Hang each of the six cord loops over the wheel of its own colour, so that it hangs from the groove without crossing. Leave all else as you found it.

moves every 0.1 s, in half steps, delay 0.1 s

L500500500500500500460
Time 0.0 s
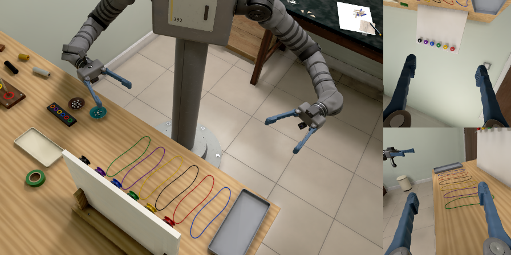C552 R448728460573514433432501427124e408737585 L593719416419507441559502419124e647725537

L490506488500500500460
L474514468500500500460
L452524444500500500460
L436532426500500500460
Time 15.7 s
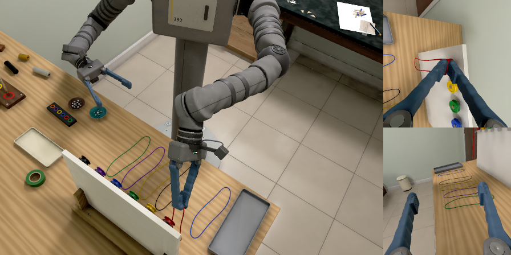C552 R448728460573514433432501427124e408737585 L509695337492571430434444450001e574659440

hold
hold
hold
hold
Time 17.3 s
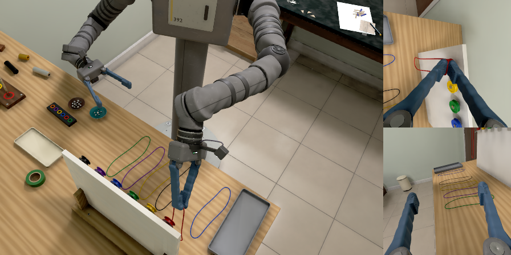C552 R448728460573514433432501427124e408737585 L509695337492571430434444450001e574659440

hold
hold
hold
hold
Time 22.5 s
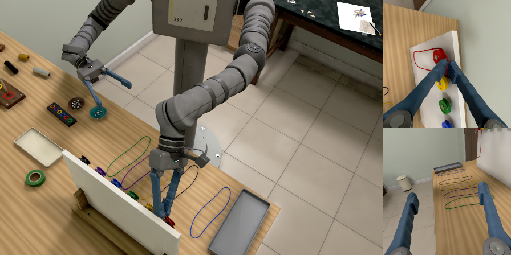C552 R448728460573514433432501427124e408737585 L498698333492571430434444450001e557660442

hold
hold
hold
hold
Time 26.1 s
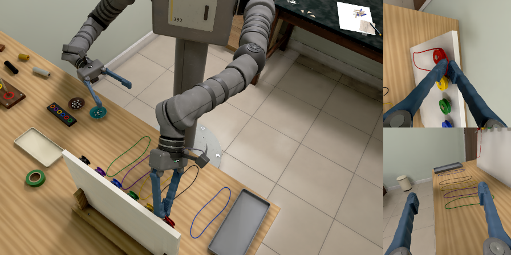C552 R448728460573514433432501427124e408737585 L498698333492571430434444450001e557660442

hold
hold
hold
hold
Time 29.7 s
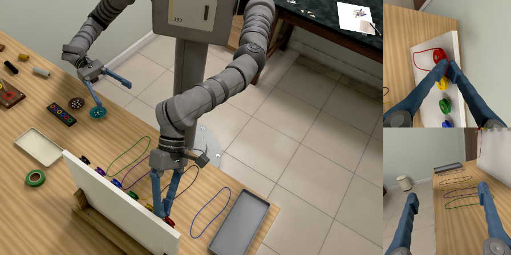C552 R448728460573514433432501427124e408737585 L498698333492571430434444450001e557660442

hold
hold
hold
hold
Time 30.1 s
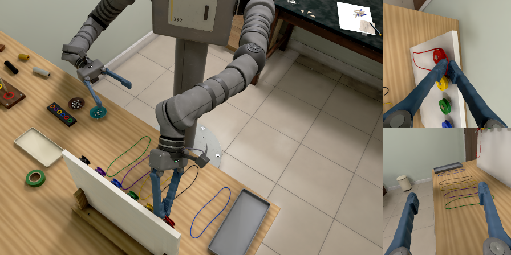C552 R448728460573514433432501427124e408737585 L498698333492571430434444450001e557660442

hold
hold
hold
hold
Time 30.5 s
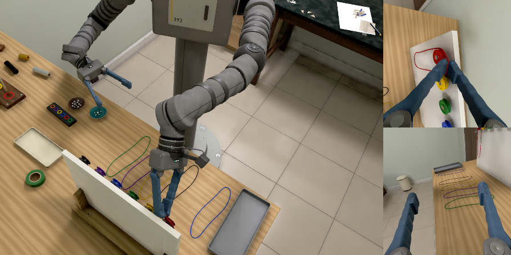C552 R448728460573514433432501427124e408737585 L498698333492571430434444450001e557660442

hold
hold
L502500502500500500510
L502500504500500500509
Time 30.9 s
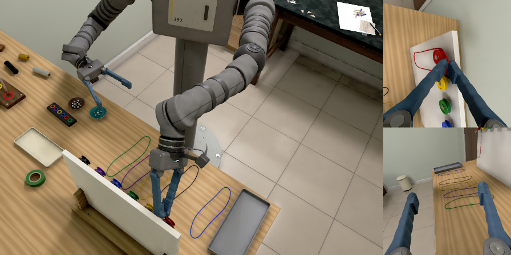C552 R448728460573514433432501427124e408737585 L498698333492571430434444450001e557660442

hold
L502500502
hold
hold
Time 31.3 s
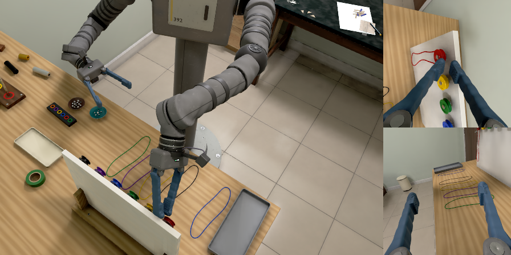C552 R448728460573514433432501427124e408737585 L498698333492571430434444450011e558660442

hold
hold
hold
hold
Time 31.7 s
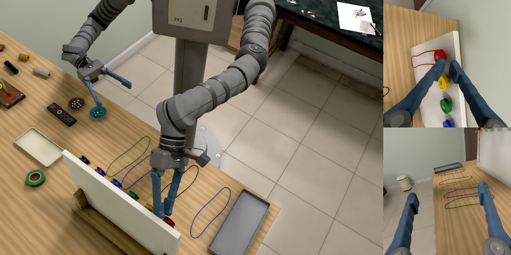C552 R448728460573514433432501427124e408737585 L499698333492571430434444450010e558660442

hold
hold
hold
hold
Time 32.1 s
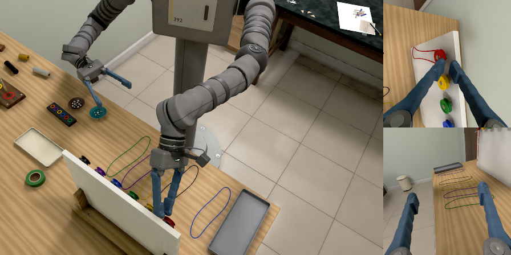C552 R448728460573514433432501427124e408737585 L499698333492571430434444450010e558660442

hold
hold
hold
hold
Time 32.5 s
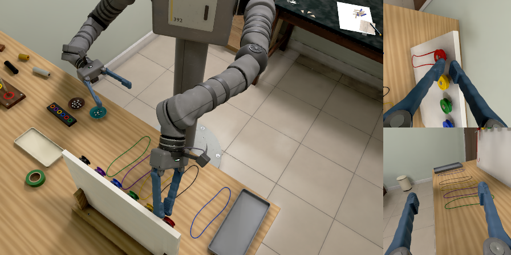C552 R448728460573514433432501427124e408737585 L499698333492571430434444450010e558660442

hold
hold
hold
hold
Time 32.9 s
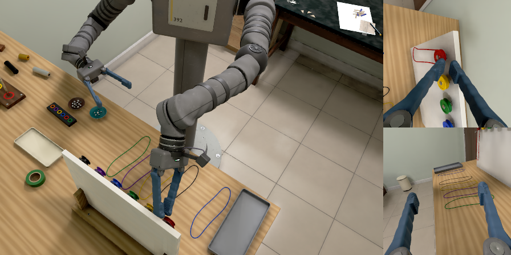C552 R448728460573514433432501427124e408737585 L499698333492571430434444450010e558660442

hold
hold
hold
hold
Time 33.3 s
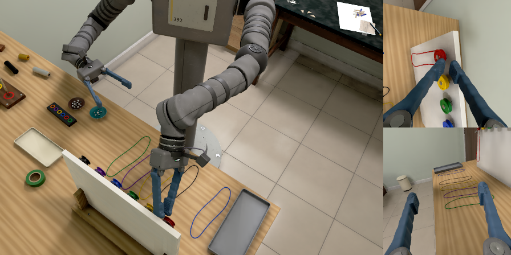C552 R448728460573514433432501427124e408737585 L499698333492571430434444450010e558660442

hold
hold
hold
hold
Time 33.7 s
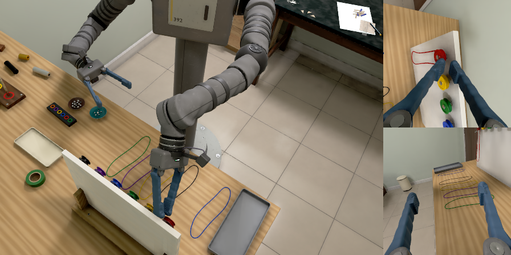C552 R448728460573514433432501427124e408737585 L499698333492571430434444450010e558660442

hold
L516502522502498500500
L536506544504498502527
L562518568508498504500
L578536578512498506500
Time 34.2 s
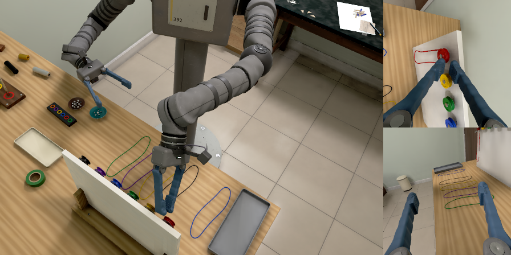C552 R448728460573514433432501427124e408737585 L501698337493572431434444450010e564660441

L586552580516498506500
L590564578518498508500
L588572572518498508500
L588578566518498508500
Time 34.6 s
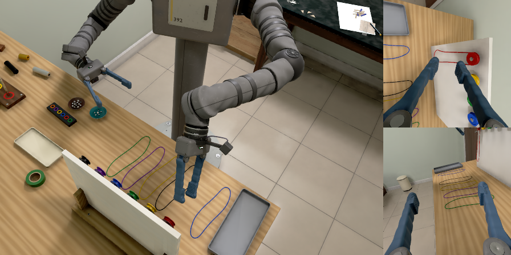C552 R448728460573514433432501427124e408737585 L515706350491576436437445445037e589662441

L586584562518498506500
L584588558518498506500
L582592556518498506500
L578594552518498508500
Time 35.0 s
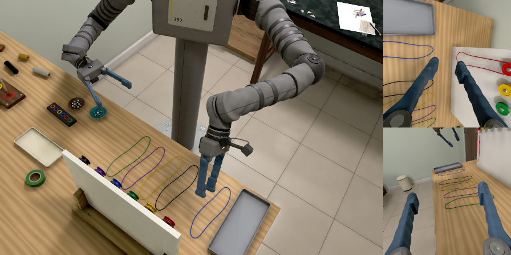C552 R448728460573514433432501427124e408737585 L530720362488581443440448439037e607669445

L576596548518498508500
L574600544516498508500
L570604540516498506500
L564604538516498506500
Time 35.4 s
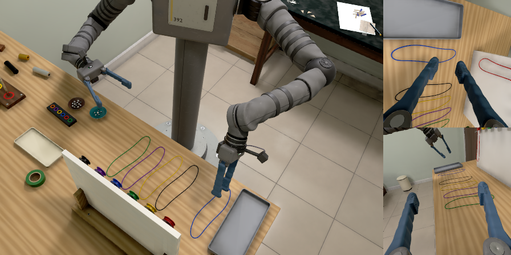C552 R448728460573514433432501427124e408737585 L544737370485586452443452433037e621677452

L546592528514498506500
L530574518510498504500
L514544508
hold
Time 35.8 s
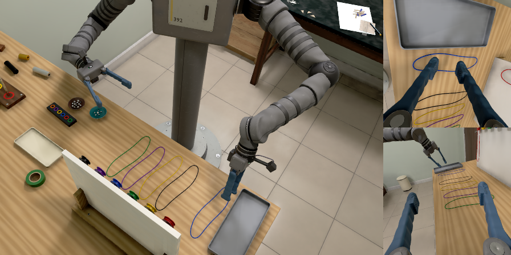C552 R448728460573514433432501427124e408737585 L553754376482589459446456429037e627684457

hold
hold
L488516510
L478534518
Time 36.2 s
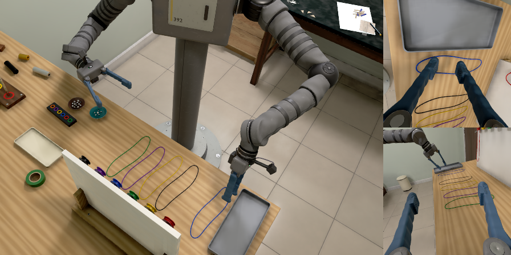C552 R448728460573514433432501427124e408737585 L554756376482590459446456428037e627685458

L476548522
L484548514
L492540508
L496528506
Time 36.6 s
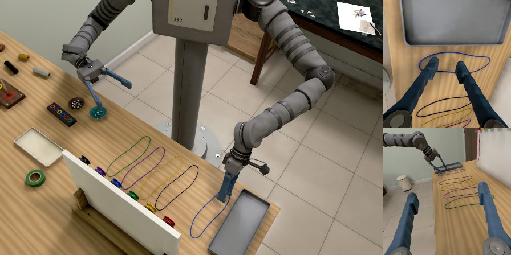C552 R448728460573514433432501427124e408737585 L550764379482590459446457428037e626688457

L504516512
L514506522
L526502534
L532502544
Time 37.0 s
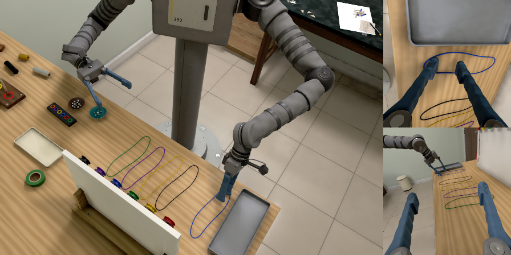C552 R448728460573514433432501427124e408737585 L551767382482589459446456428036e626690458

L534502550
L536502552
L534502550
L532502546
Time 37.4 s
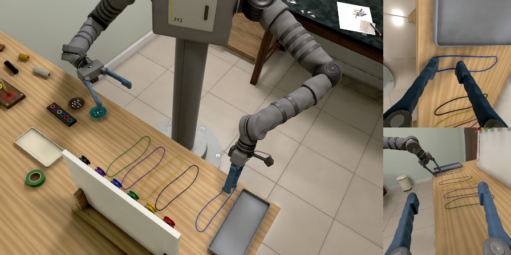C552 R448728460573514433432501427124e408737585 L557767390482589459446456428036e634689464

L526502536
L518500526
L510492514
L504484506
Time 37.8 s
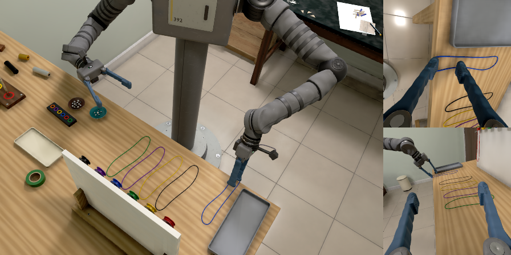C552 R448728460573514433432501427124e408737585 L562767396482590459446457428037e640688469

L508484510
L512498520
L512524522
L508546516
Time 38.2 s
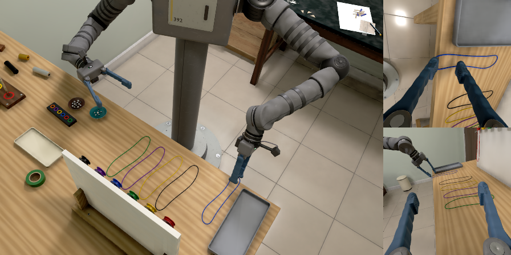C552 R448728460573514433432501427124e408737585 L563765399482590459446456428037e642687470

L504542508
hold
hold
L500500500500500502464
